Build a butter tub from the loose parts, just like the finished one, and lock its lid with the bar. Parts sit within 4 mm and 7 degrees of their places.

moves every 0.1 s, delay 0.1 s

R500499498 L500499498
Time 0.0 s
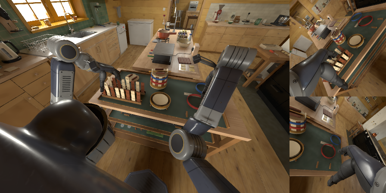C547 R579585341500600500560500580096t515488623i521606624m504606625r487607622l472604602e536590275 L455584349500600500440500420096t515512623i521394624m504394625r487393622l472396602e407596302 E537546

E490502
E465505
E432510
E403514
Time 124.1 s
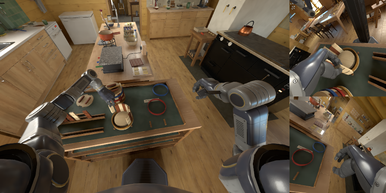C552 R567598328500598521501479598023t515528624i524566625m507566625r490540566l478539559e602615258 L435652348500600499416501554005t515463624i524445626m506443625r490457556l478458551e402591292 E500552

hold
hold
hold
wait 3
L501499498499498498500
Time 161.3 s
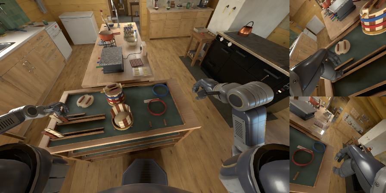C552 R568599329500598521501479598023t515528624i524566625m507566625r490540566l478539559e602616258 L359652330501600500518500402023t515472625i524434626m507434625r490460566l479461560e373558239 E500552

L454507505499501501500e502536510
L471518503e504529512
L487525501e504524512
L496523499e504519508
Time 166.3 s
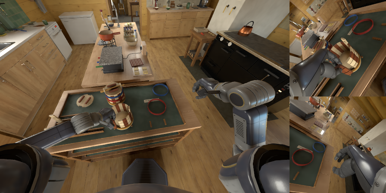C552 R567598329500598521501479598023t515528624i524566625m507566625r490540566l478539559e602615259 L448649315500600499475499403005t515463624i524444626m506443625r490458556l478458551e376585244 E500552

L501507498500501499500
L500501499
hold
hold
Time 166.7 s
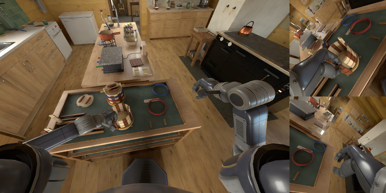C552 R567598329500598521501479598023t515528624i524566625m507566625r490540566l478539559e602615259 L449652314500600499474499403005t515463624i524444626m506443625r490458556l478458551e378588245 E500552

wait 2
L499500499
hold
L499500499
hold
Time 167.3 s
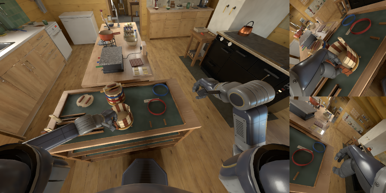C552 R567598329500598521501479598023t515528624i524566625m507566625r490540566l478539559e602615259 L449652314501600499474500403005t515463624i524444626m506443625r490458556l478458551e378588244 E500552

hold
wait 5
L500498501504499498500
L500498502508497496500
L501500502508498496500
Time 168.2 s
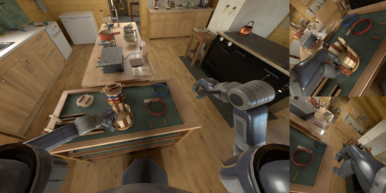C552 R567598329500598521501479598023t515528624i524566625m507566625r490540566l478539559e602615259 L449652315502600501474502403005t515463624i524444626m506443625r490458556l478458551e378588243 E500552

L502502503506500498500
L501503502503500499500
L500504500
L500504499
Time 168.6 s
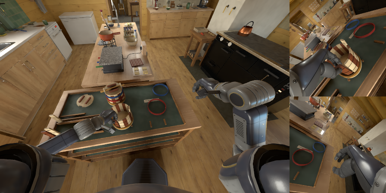C552 R567598329500598521501479598023t515528624i524566625m507566625r490540566l478539559e602615259 L449653317505599510476511403005t515463624i524444626m506443625r490458556l478458551e380593237 E500552

L500503498501500500500
L499502496500499500500
L499502495
L502505500497498501500
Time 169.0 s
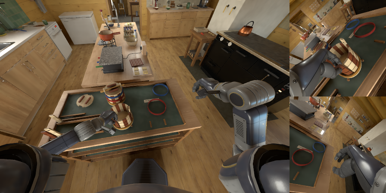C552 R567598329500598521501479598023t515528624i524566625m507566625r490540566l478539559e602615259 L449654316506599511477512403005t515463624i524444626m506443625r490458556l478458551e380594235 E500552

L504508505494497502500i499508497m500505498r500499500
L505510507494497502500
L504509506495498501500
L502506503
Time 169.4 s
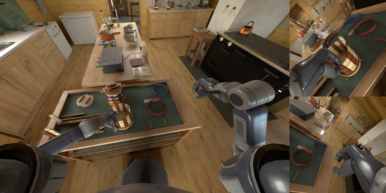C552 R567598329500598521501479598023t515528624i524566625m507566625r490540566l478539559e602615259 L450658318503600504480505402005t515463625i524444626m506443625r490457556l478458551e382597241 E500552

L500503500499499500500
hold
hold
hold
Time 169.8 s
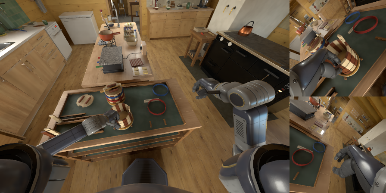C552 R567598329500598521501479598023t515528624i524566625m507566625r490540566l478539559e602615259 L451660318503600501482502402005t515463625i524444626m506443625r490457556l478458551e383598243 E500552

hold
Lt501494498i499504498m500502499
Lt501500500i500500501m500501500
Lt500501500i500498500m500498500
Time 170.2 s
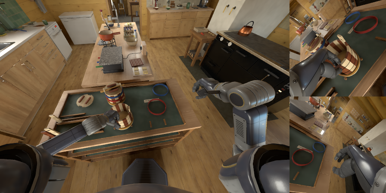C552 R567598329500598521501479598023t515528624i524566625m507566625r490540566l478539559e602615259 L451660318503600501482502402005t515463625i524444625m506443625r490457556l478458551e383598243 E500552

L501497499t500502500i500497500m500497500
L500487499t500503500i500495500m500496500
L497477500t500508500i500492500m500492500r500501502l500501501
L479478501500498501500t500507500m500495500r500500504l501502505
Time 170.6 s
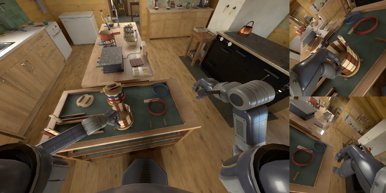C552 R567598329500598521501479598023t515528624i524566625m507566625r490540566l478539559e602615259 L451657319503600501482502402011t515466625i524441626m506440625r490457556l478458551e382597244 E500552

L460485503499496501500r500501504l500501503
L447493504499495500500m500499500r500503504l501501505
L441498504500495500500r500502504l501501504e488460478
L439500504500495500500r500501505
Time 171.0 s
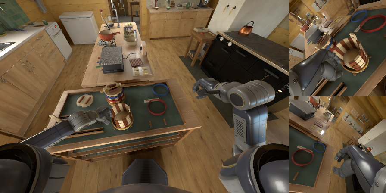C552 R567598329500598521501479598023t515528624i524566625m507566625r490540566l478539559e602615259 L436651320502600500487501401023t515472625i524435626m506435625r490459561l478460555e377585238 E500552

L439500505500496500500l500500502
L440500505500496501500l500500501
L441500505500495501500r500500501
L444500504499495500500t500499500e498457513
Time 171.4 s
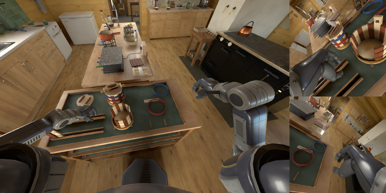C552 R567598329500598521501479598023t515528624i524566625m507566625r490540566l478539559e602615259 L410651323502600501493501400024t515473625i524434626m506434625r490460565l478461559e373568233 E500552

L446499504500496500500e500460518
L445498505500496501500e501487505
Re500500500 L444499505500495501500
L444499504500495500500
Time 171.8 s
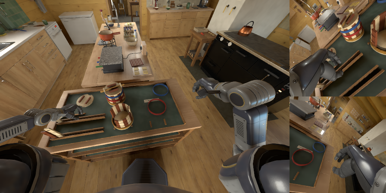C552 R567597329500598521501479598023t515528624i524566625m507566625r490540566l478539559e603614259 L385650325501600500500500400023t515472625i524434626m506434625r490460566l478461559e373553236 E500552

L441499503500495500500
L440501504500496500500
L440500505500496501500e501526510
L441500506500496501500e501518518
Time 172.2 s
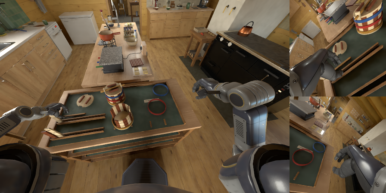C552 R568598329500598521501479598023t515528624i524566625m507566625r490540566l478539559e602615259 L359651327501600500507500400023t515472625i524434626m506434625r490460566l478461559e374568232 E500552

L440499505500495501500
L451506503500495501500
L468518501500496502500
L484525500500497502500
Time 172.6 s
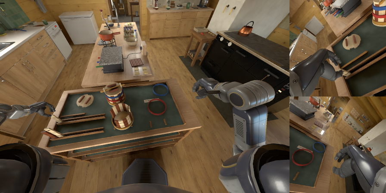C552 R567598329500598521501479598023t515528624i524566625m507566625r490540566l478539559e602615258 L335652329502600500514500401023t515472625i524434626m506434625r490460566l478461559e375577241 E500552

L494524499
L499516498
L501506498
hold
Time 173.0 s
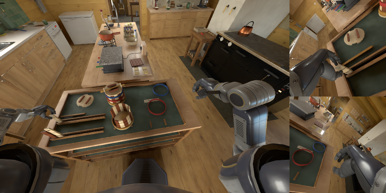C552 R568598329500598521501479598023t515528624i524566625m507566625r490540566l478539559e602615258 L330662330500600500517500401023t515472625i524434626m506434625r490460566l478461559e377584247 E500552

hold
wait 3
L501498499
hold
L501498499
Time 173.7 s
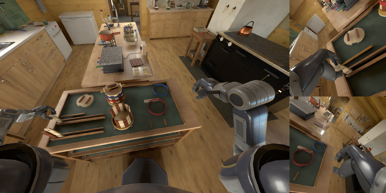C552 R568598329500598521501479598023t515528624i524566625m507566625r490540566l478539559e602615259 L330662330500600500517500401023t515472625i524434626m506434625r490460566l478461559e377584247 E500552

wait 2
Lt500498500i499502500m500501500
Lt500494500i499507500m500505500
hold
Lt500494500i500507500m500506500
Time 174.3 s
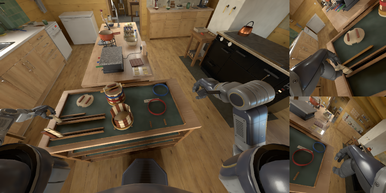C552 R568598329500598521501479598023t515528624i524566625m507566625r490540566l478539559e602615259 L330662330500600500517500401016t515468625i523438626m506437626r490460566l478461559e377584246 E500552

Lt500495500i500507500m500506500
Lt500495500i500507500m500506500
Lt500499499i500503499m500506499
Lt500496498i500504498m500501499
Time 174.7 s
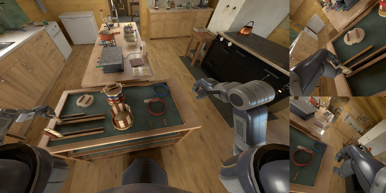C552 R567598329500598521501479598023t515528624i524566625m507566625r490540566l478539559e602615259 L330662330500600500517500401007t515465625i524445627m506443626r490460566l478461559e377584246 E500552

Lt501491497i499505498m500502498r500500499
Lt502486496i499506498m500503498r500500497l501500497
Lt502485496i498507498m499505498
L501491499r500500497e497491500
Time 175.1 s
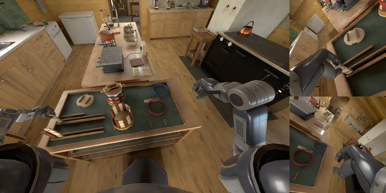C552 R568598329500598521501479598023t515528624i524566625m507566625r490540566l478539559e602615259 L330662330500600500517500401005t515464624i524445626m507443625r490460564l479461558e377584246 E500552

L501479499t502487496i498508497m499506497r500500497l501499498
L505468499500502500500l501499498
L512463497500505500500r500500497l500500498
L528470496500508500500r500499497l500500498
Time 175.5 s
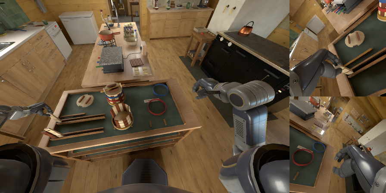C552 R568598329500598521501479598023t515528624i524566625m507566625r490540566l478539559e602615258 L332653330500600500514500401005t515464625i524445626m506443625r490460561l479460555e375579244 E500552

L547486494500510500500e497484477
L560497493500512499500r500499498l500499498e499486477
L563499492500513499500e500489481
L563499493500512500500e501491484
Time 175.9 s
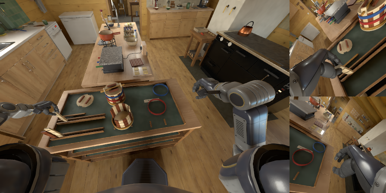C552 R568598329500598521501479598023t515528624i524566625m507566625r490540566l478539559e602614259 L352647327500600500499500400005t515464625i524445626m506443625r490459558l478459553e374571234 E500552

L563499493500512500500r500499499l500499499e501490488
L562499493500513499500e500490494
L562499492500513499500e499488500
L562499492500512499500r499499499
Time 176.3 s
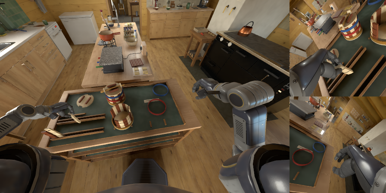C552 R567598329500598521501479598023t515528624i524566625m507566625r490540566l478539559e602615258 L379647325500600500480500402005t515464625i524445626m506443625r490458557l478458552e374566229 E500552

L562499493500512499500
L562499493500512500500e498487517
L562499493500512500500e498485524
L562499493500512499500e498486527
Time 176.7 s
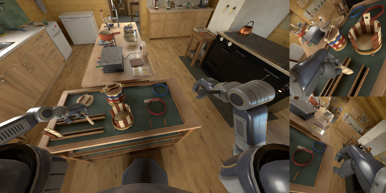C552 R567598329500598521501479598023t515528624i524566625m507566625r490540566l478539559e602615259 L405647322499600500463499407005t515464625i524445626m506443625r490458556l478458551e373560232 E500552

L562499492500512499500e499495528
L561499492500512500500e500508527
Re501500500 L559500492500512500500e501519525
L544505494500510499500
